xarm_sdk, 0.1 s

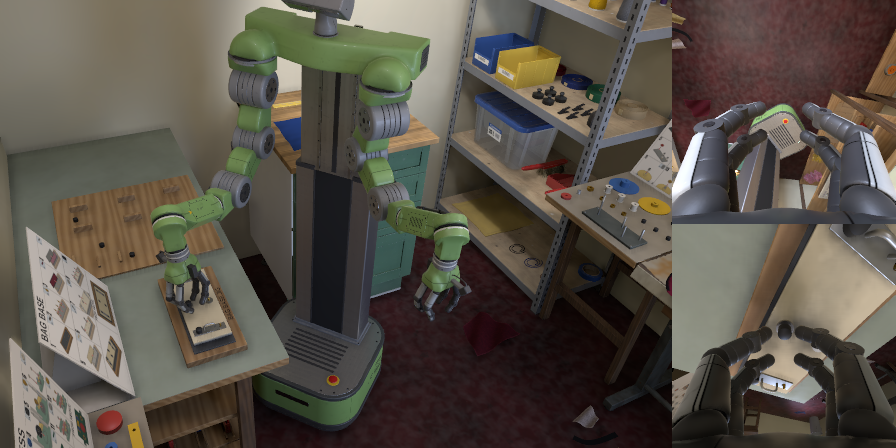R 548 -132 890, 3 17 -99, -99 17 0, 24, tips 18 -20 147, 18 20 147, -18 19 147, -18 -20 146. L 326 472 944, 0 0 -100, 85 -52 0, 40, tips 18 28 147, 18 -28 146, -18 -28 146, -18 28 146. Base. Camera 1453 651 2031, -74 -31 -60, -41 91 4
right.set_servo_cartesian([548.4, -131.8, 889.8, -179.9, 9.7, -99.9])
right.set_gripper_position(165)
right.move_thumb(18.3, -20.3, 146.6)
right.move_index(18.4, 20.1, 146.9)
right.move_middle(-18.4, 19.5, 146.7)
right.move_ring(-18.4, -19.6, 146.5)
left.set_servo_cartesian([325.7, 472.0, 944.4, 179.8, -0.1, 58.4])
left.set_gripper_position(266)
left.move_thumb(18.4, 27.6, 146.9)
left.move_index(18.4, -27.9, 146.1)
left.move_middle(-18.4, -27.9, 146.1)
left.move_ring(-18.4, 27.9, 146.1)
base.move(0.0, 0.0, 0.0)

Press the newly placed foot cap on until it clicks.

right.set_servo_cartesian([547.8, -132.6, 904.0, -179.8, 9.7, -99.9])
right.set_gripper_position(121)
right.move_thumb(18.3, -16.3, 146.6)
right.move_index(18.4, 15.6, 146.9)
right.move_middle(-18.4, 15.5, 146.7)
right.move_ring(-18.4, -15.6, 146.5)
left.set_servo_cartesian([325.8, 472.0, 944.5, 179.8, -0.1, 58.4])
left.set_gripper_position(268)
left.move_index(18.4, -28.2, 146.2)
left.move_middle(-18.4, -28.2, 146.2)
left.move_ring(-18.4, 28.3, 146.2)
base.move(0.0, -0.2, 0.0)
